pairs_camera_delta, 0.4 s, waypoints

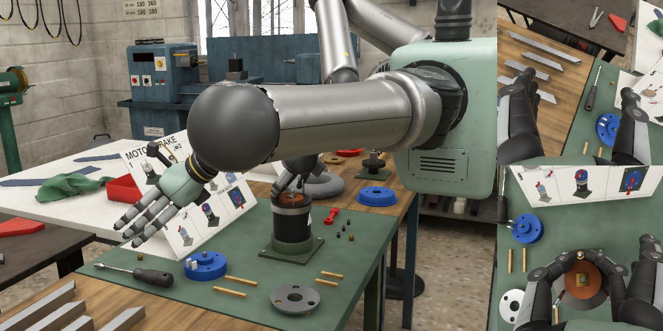R 73 63 1158, -47 73 50, 48 -27 84, 8, tips 0 -13 144, 23 91 138, 0 13 147, -23 90 139. L -202 93 922, -72 56 40, 19 -40 90, 126, tips 0 76 145, 23 -74 147, 0 -74 147, -23 -74 147. Base. Camera 543, -5 -96 -28

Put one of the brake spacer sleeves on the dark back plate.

R: position x=+1 y=+3 z=+1 rotation rx=-0.1 ry=+0.1 rz=-0.3 grip=+1 thumb thumb_x=+0 thumb_y=-1 thumb_z=+0 index index_x=+0 index_y=+0 index_z=+0 middle middle_x=+0 middle_y=+1 middle_z=+0 ring ring_x=+0 ring_y=+0 ring_z=-1 | L: position x=+0 y=+0 z=+0 | base forward=+0 left=+0 turn_left=+0.0
